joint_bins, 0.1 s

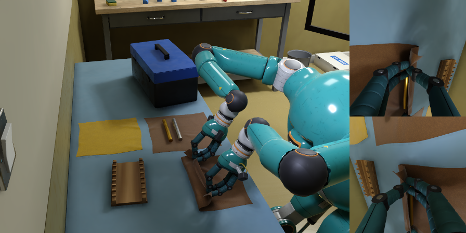R joints 121 58 -82 134 62 -88 -75, 478 -78 41, 53 1 -85, -85 0 -53, 0, tips 0 -6 146, 12 4 148, -12 5 148. L joints 128 60 -92 136 -117 82 109, 474 92 38, 53 1 -85, 85 1 53, 0, tips 0 6 146, 12 -5 147, -12 -4 147. Torso joints 336. Base. Camera 736 892 788, -16 -85 -51, -98 19 0

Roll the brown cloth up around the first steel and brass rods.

128 128 127 130 125 127 130 0 128 128 128 128 128 128 128 128 128 127 128 128 129 126 128 130 0 128 128 128 128 128 128 128 128 128 128 128 128 128
